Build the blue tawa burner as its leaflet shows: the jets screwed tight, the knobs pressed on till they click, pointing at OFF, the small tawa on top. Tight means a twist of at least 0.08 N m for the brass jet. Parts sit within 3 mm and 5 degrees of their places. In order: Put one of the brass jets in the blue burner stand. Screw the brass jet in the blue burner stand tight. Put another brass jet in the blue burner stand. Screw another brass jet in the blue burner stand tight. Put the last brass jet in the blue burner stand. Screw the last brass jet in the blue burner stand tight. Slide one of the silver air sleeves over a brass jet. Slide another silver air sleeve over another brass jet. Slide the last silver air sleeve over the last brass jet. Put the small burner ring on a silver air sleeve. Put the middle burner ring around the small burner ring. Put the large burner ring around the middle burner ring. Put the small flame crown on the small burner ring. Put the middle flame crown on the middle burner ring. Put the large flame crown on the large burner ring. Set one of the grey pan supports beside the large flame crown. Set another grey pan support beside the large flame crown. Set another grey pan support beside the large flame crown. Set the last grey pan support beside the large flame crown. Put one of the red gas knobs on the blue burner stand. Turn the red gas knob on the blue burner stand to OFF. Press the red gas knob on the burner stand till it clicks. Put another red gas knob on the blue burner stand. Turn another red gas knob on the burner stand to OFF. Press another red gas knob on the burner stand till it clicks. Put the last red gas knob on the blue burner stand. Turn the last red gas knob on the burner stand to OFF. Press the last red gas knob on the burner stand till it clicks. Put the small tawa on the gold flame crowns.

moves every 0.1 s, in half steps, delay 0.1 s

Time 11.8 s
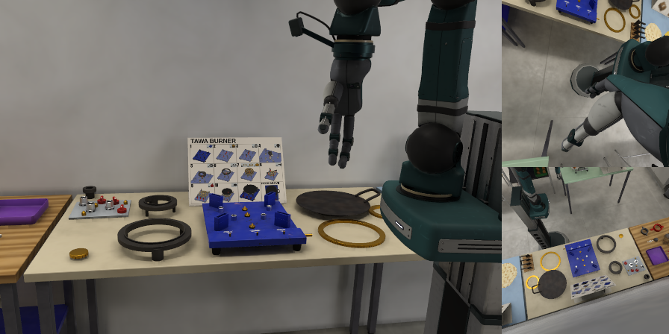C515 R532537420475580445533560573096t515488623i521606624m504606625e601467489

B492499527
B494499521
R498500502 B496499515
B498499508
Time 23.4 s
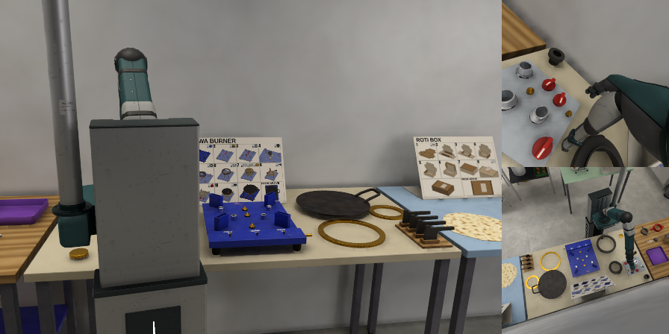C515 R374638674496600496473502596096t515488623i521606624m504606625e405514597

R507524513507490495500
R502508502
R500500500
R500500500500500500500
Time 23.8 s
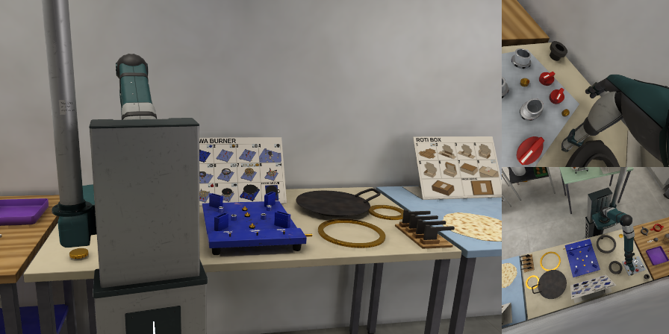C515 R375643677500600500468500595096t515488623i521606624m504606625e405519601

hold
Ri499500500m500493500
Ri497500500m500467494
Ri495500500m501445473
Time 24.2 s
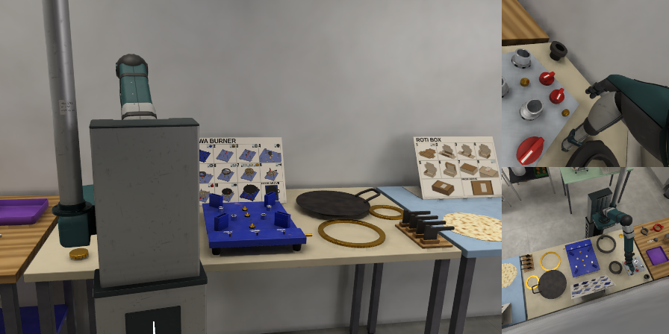C515 R375643677500600500468500595096t515488623i520606624m504594625e405519601

Ri495500500m502450457
Rm502473461
hold
Rm500498492
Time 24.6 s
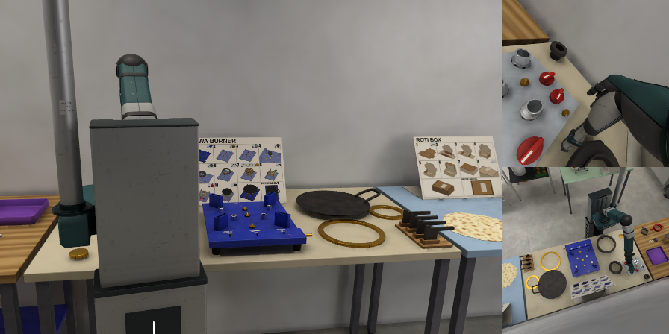C515 R375643677500600500468500595072t515488623i515605624m506545582e405519601

Rm500499494
hold
hold
hold
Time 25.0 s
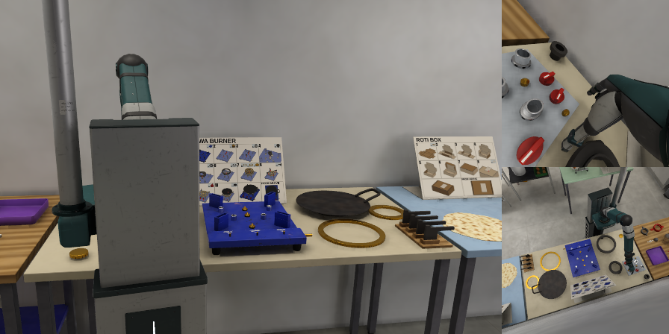C515 R375643677500600500468500595072t515488623i515605624m506544574e405519601

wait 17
Rt500502501i500496501
Rt500512502i500483502
Rt500512501i500483501
Rt500513500i500487500
Rt500508500i500489500
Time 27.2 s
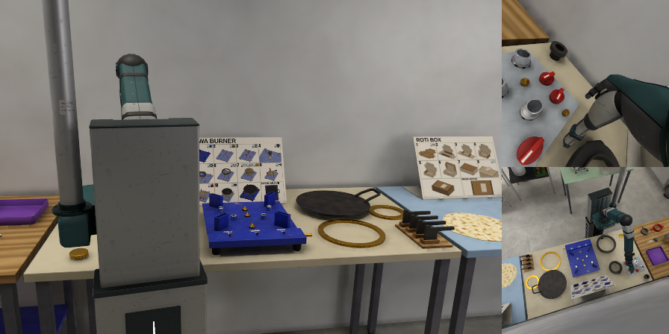C515 R375643677500600500468500595057t515496624i515591626m506543574e405519601

Ri500487500
Rt500503498i500488500
Rt500509500i500494500
Rt500511500i500495500
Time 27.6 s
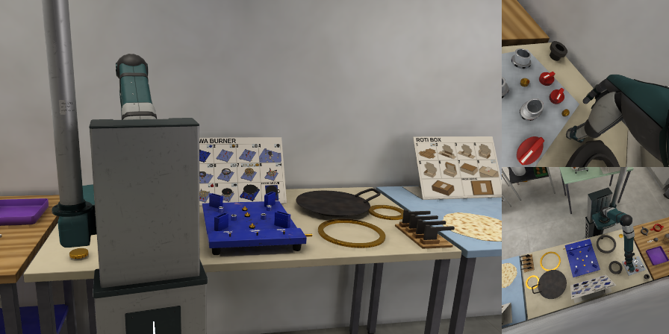C515 R375643677500600500468500595040t515505625i515576625m506543574e405519601

Rt500511500
Rt500510500
Rt500500499i500497500
Rt500510498i501487497m500500498
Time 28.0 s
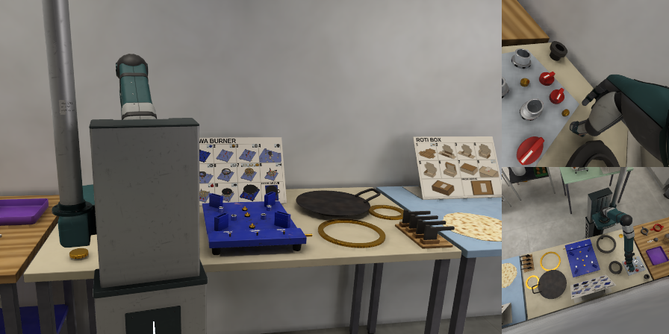C515 R375643677500600500468500595024t515518625i515572625m506543574e405519601

Rt500504500i500499500m500500501
Rt501511499i501492498m500500499
Rt499500501i499507501m500500501
Rt499498501
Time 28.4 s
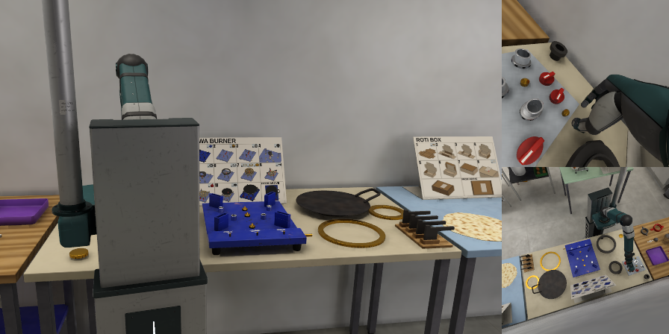C515 R375643677500600500468500595015t516524624i516566625m506543574e405519601

R494518501
R483544504500498500500
R483556506
R492550503500498500500
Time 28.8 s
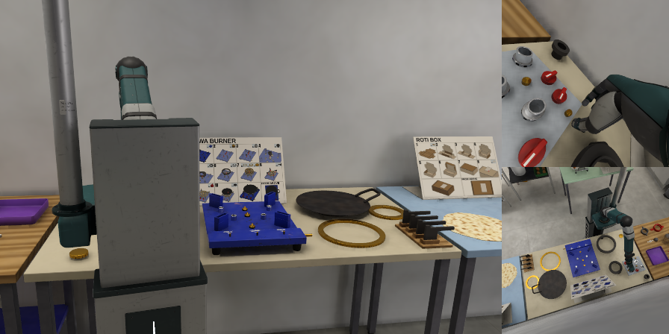C515 R373647677500600500467500594019t515523625i515571625m506543574e403522603

R498536502
R500526500
R500516500
hold
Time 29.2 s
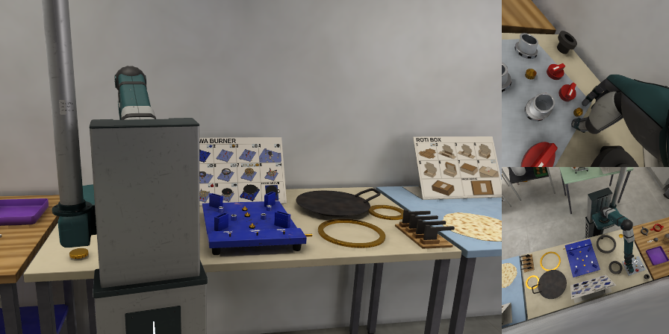C515 R372656678500600500466500594020t515523625i515571625m506543574e402529607

hold
Rt500507499i500496500
hold
Ri500496500
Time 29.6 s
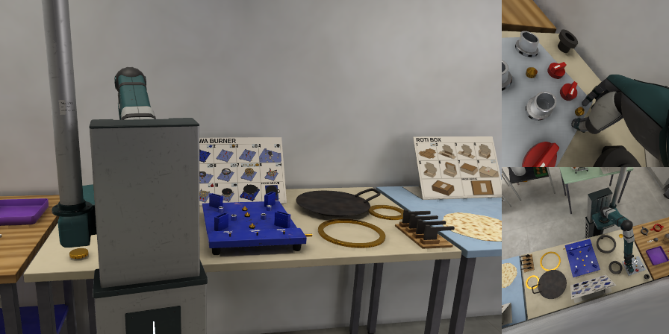C515 R372656678500600500466500594019t515523625i515570625m506543574e402529607

Rt500504500i500496500
Ri500496500
Rt500503500i500495500
Rt500503500i500495500
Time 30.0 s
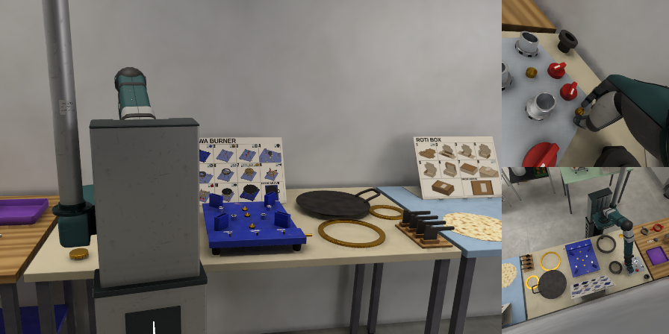C515 R372656678500600500466500594009t515530624i515566625m506543574e402529607

Rt500503500i500495500
Rt500503500i500494500
Rt500503500i501494500
Rt500504500i501493500
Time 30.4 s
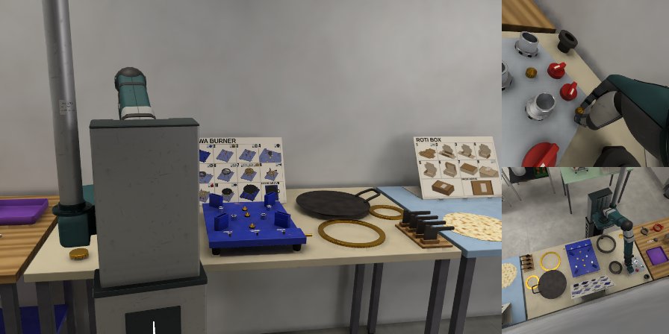C515 R372656678500600500466500594005t515533624i515562626m506543574e402529607

Rt500502499i501495498
Rt501506498i502492497m500500498
Rt501509497i502490496m500500497
Ri501492497m500500497
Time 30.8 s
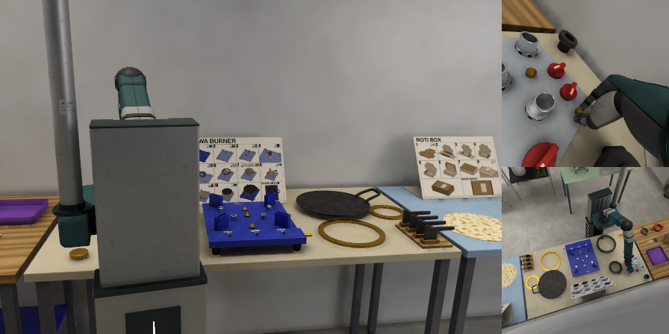C515 R372656678500600500466500594003t515533624i516559626m506543574e402529607

Rt501510497i501491497m500500497
R500494500m500500497
R500458500m500500497
R500416500t501508498i501492498m500500497
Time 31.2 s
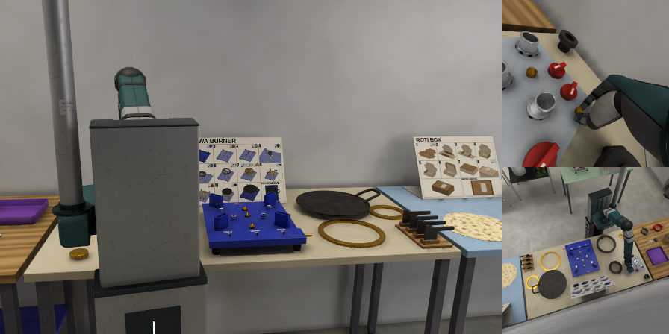C515 R372656678500600500466500594002t515534624i516559625m506544570e402529607

R504394498t501507498i501493498m500500497
R510394497500502500500t501506498i501494498m500500497
R535410494498506500500t501507498i501493498m500500497
R564432487498510500500t501508498i501492498m500501498
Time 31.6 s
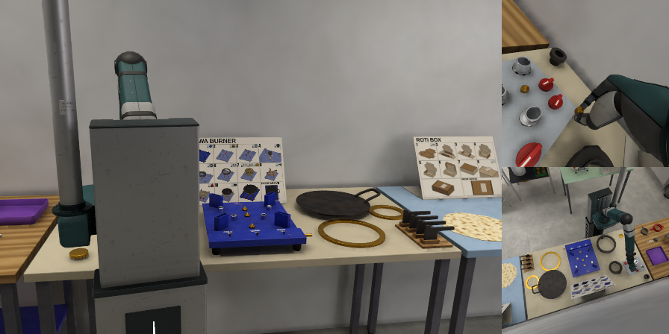C515 R374633677500600501467499595002t515534624i516559625m507544566e407512596

R587462479500514500500t501509497i501491497m500501498
R599486476500518500500
R605498475498520500500t501509497
R607500475498520500500
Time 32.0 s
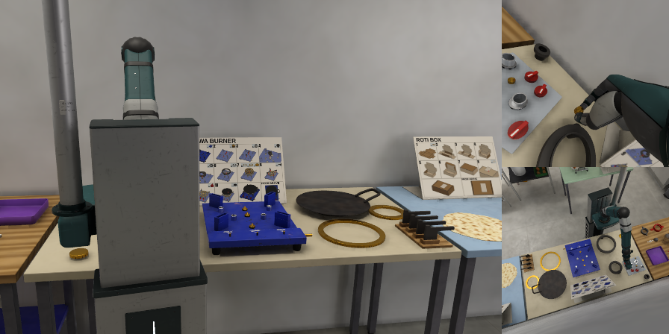C515 R390626673500600501477499597002t516535624i516559625m507545563e413506591

R607500475500520500500
R607500475500520498500
R609500477500522498500
R609502475498522500500
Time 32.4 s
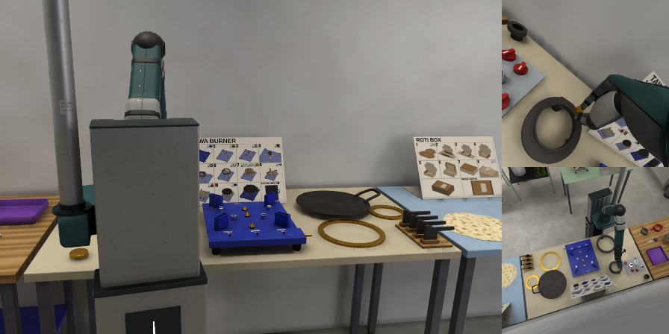C515 R414626667500600500494500600002t516535624i516559625m507545563e425501587

R609500475498524500500
R609500475500524500500
R609500473500524498500
R611500476500524498500
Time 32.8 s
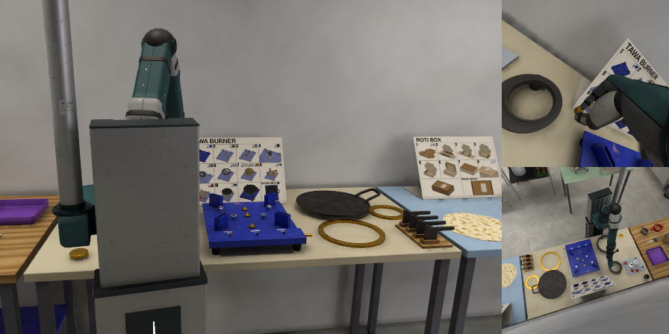C515 R437626661499600500512500599002t516535624i516559625m507545563e433500584

R609500475500524498500
R609500473500524500500
R609500473498524500500
R611500474498524500500
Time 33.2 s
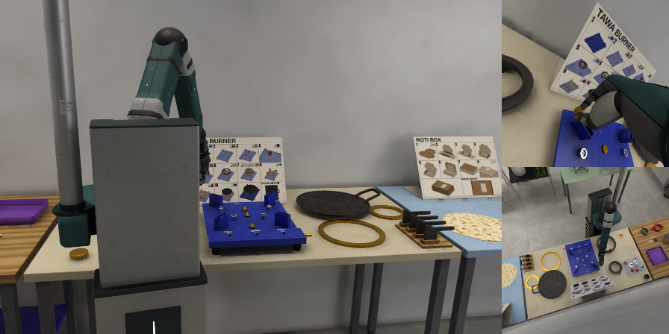C515 R456626657500600500527500596002t516535624i516559625m507545563e440499582

R611500474500524498500
R611500474500524498500
R609504473500524498500
R605512473500522498500
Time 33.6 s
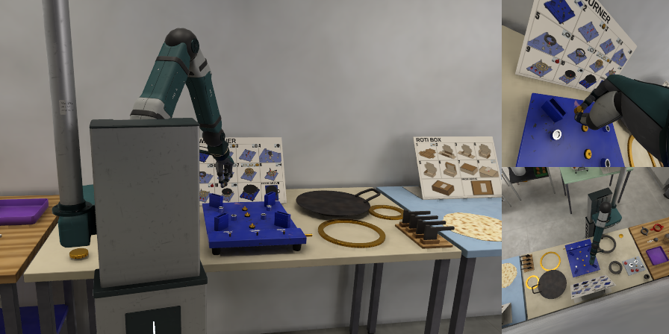C515 R481626651500600500546500589002t516535624i516559625m507545563e450501580

R585536477500518500500
R560560484500512500500
R533564491
R513552495
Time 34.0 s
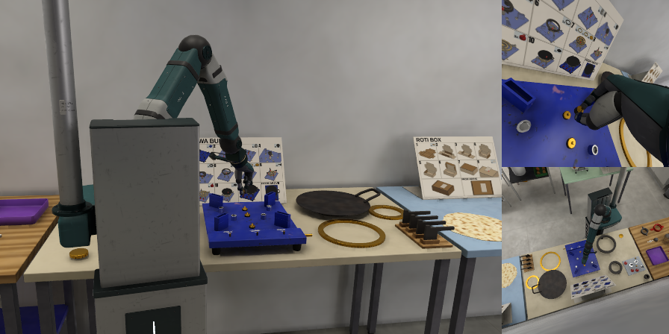C515 R495634647499600500556500583002t516535624i516559625m507545563e458506583

R502530496t500507498i501493498
Rt500504499i500496499
R502500500500500500500t500503499i500497499m500500502
hold
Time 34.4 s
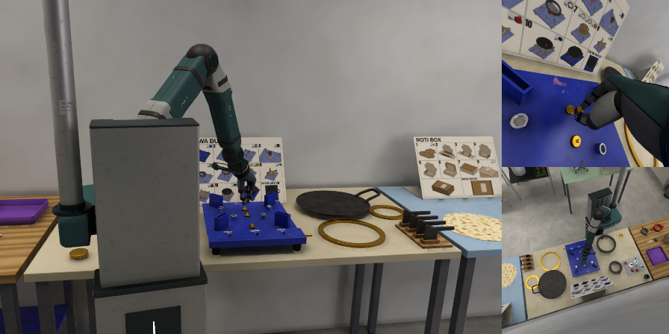C515 R497641646500600500556500583002t515535624i516559625m507545563e461510587

R500500500m500499503
R500502502
R499506510
R498510518500498500500
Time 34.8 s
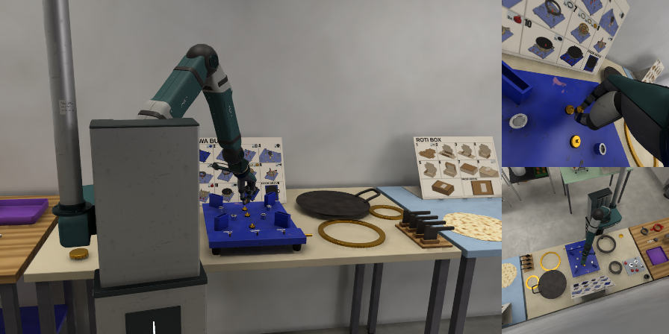C515 R497641647500600500556500583002t515534624i516560625m507544566e461511587

R498514516
R497514508500498500500
R498508504
hold
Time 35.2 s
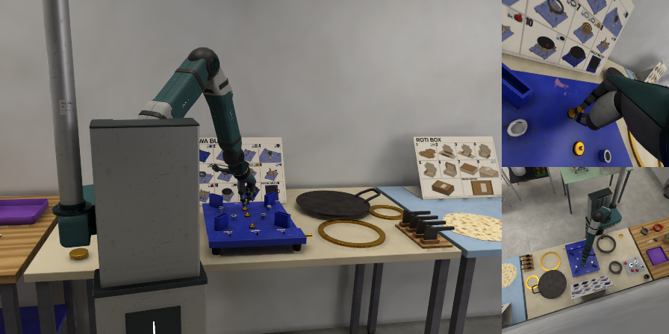C515 R497644649500600500555500584002t515534624i516560625m507544566e462513589

hold
hold
R500502500
R502504498
R502506498
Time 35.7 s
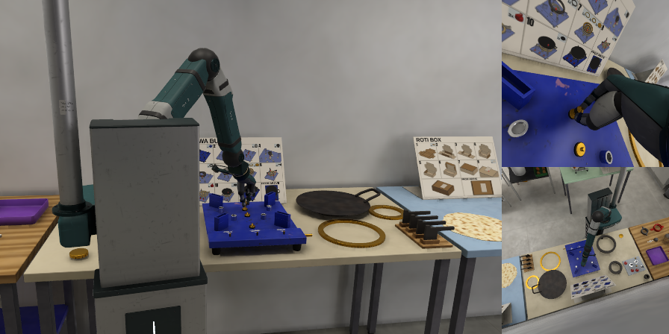C515 R497644650500600500555500584002t515534624i516560625m507544566e462513590

R500506498
R500506500
R500508500
R500508500
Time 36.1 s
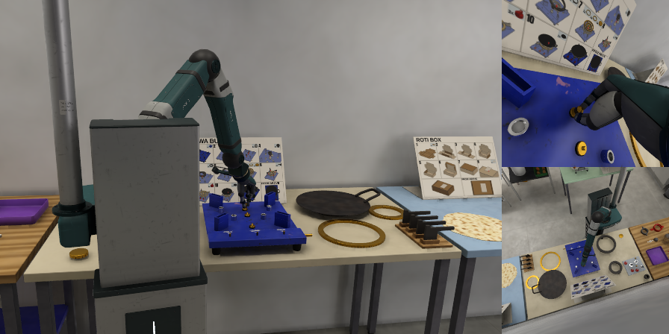C515 R497646649500600500555500584002t515534624i516559625m507544566e463515590

R500506500
R500506500t501505499i500496499
R500506500500500500500t502506499i501495499
Rt502507499i501494499m500501499
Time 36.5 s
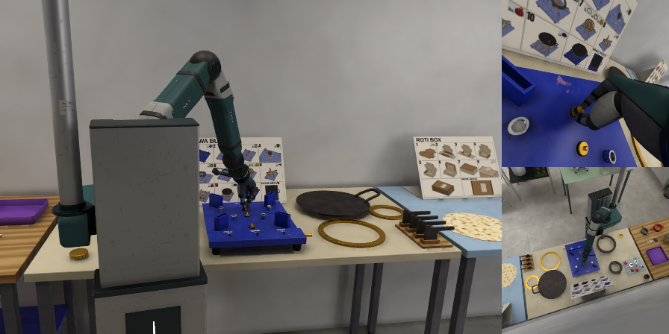C515 R497647649500600500555500584001t515535623i516558625m507544566e463515591

Rt502508498i501494498m500501498
Rt502509498i501493498m500501498
R500500502t502509497i501492497m500500498
Rm500500498
hold
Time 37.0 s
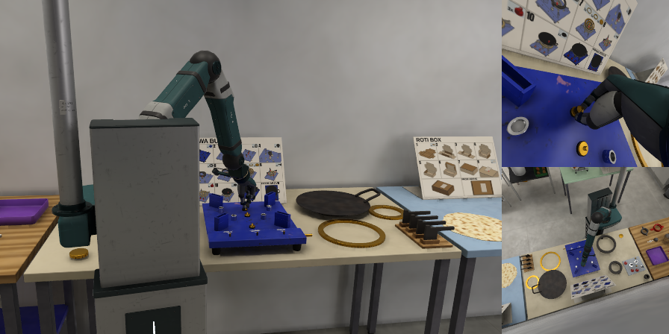C515 R497647649500600500555500584001t515535624i516557625m507545564e463515591

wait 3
R498502500t501505499i500497499
Rt500501500i500499500
Rt500498500i500502500
Rt500496500i499504500
Rt501495500i500504500
hold
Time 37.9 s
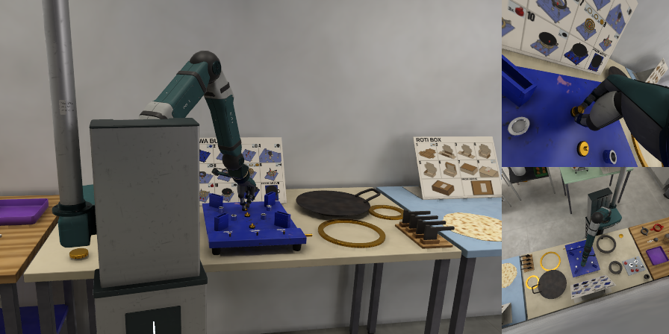C515 R497647649500600500555500584006t514532624i516561625m507545563e463515591

Ri500503500m500500502
Ri499503500m500499507
Rt500499500m500499505
Rm500498505
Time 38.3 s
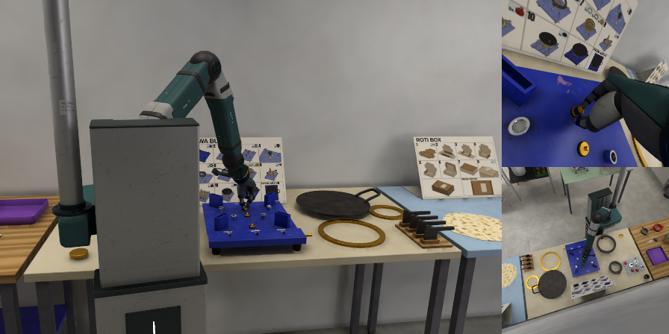C515 R497647649500600500555500584010t515529624i515565625m507544567e463515591

R498500502m500498504
R493500505500498500500
R491500505
Rm499501502
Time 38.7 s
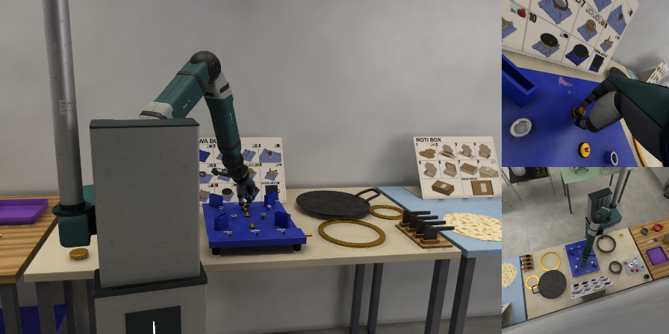C515 R496647650500600500554500584010t515529624i515565625m507542571e463515591

hold
hold
Rt500504500i500495500m500501502
hold
Ri501495500m500501501
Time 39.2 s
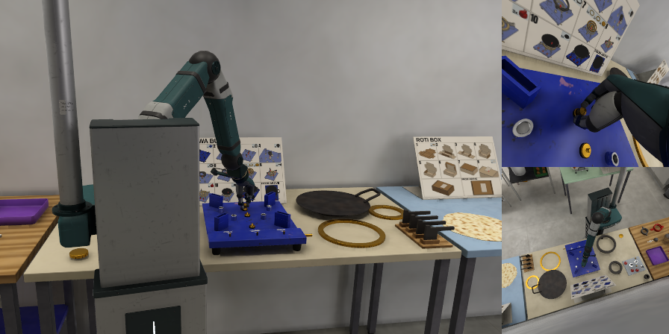C515 R496647650500600500554500584006t515531624i515562626m506543574e462515591

Rt500503500i501495500
Rt500498500i501495500
Rt500502500i500496499
Rt501509497i501491496m500500497
Rt501515495i502486494
